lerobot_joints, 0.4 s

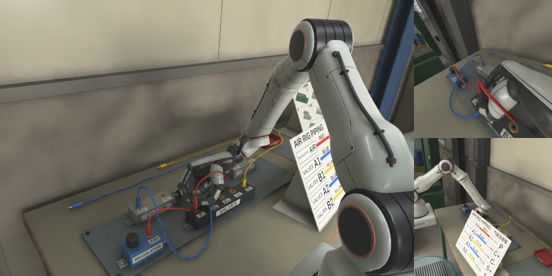R joints 31 46 100 -99 -80 118, 543 -46 68, -36 59 -72, 87 49 -3, 0, tips 26 52 154, 26 80 156, 7 57 91, -14 58 82, -31 59 73. Torso joints 579. Base. Camera 3 441 627, 66 -63 -42, -67 -74 5
{"j1.pos": 30.8, "j2.pos": 45.7, "j3.pos": 100.4, "j4.pos": -99.4, "j5.pos": -79.6, "j6.pos": 117.7, "grip.pos": 0, "thumb_x.pos": 26.3, "thumb_y.pos": 51.7, "thumb_z.pos": 154.4, "index_x.pos": 25.9, "index_y.pos": 80.0, "index_z.pos": 155.9, "middle_x.pos": 7.4, "middle_y.pos": 56.8, "middle_z.pos": 91.1, "ring_x.pos": -13.6, "ring_y.pos": 58.0, "ring_z.pos": 81.8, "little_x.pos": -30.9, "little_y.pos": 58.6, "little_z.pos": 73.3, "t1.pos": 578.7, "forward.pos": 0.0, "left.pos": 0.0, "turn_left.pos": 0.0}

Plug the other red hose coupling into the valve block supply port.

{"j1.pos": 30.9, "j2.pos": 44.8, "j3.pos": 100.9, "j4.pos": -99.6, "j5.pos": -80.0, "j6.pos": 118.3, "grip.pos": 0, "thumb_x.pos": 27.7, "thumb_y.pos": 72.9, "thumb_z.pos": 141.9, "index_x.pos": 30.4, "index_y.pos": 60.0, "index_z.pos": 143.5, "middle_x.pos": 7.4, "middle_y.pos": 56.7, "middle_z.pos": 91.0, "ring_x.pos": -13.8, "ring_y.pos": 58.2, "ring_z.pos": 81.7, "little_x.pos": -30.1, "little_y.pos": 58.7, "little_z.pos": 73.8, "t1.pos": 578.2, "forward.pos": 0.0, "left.pos": 0.0, "turn_left.pos": 0.0}
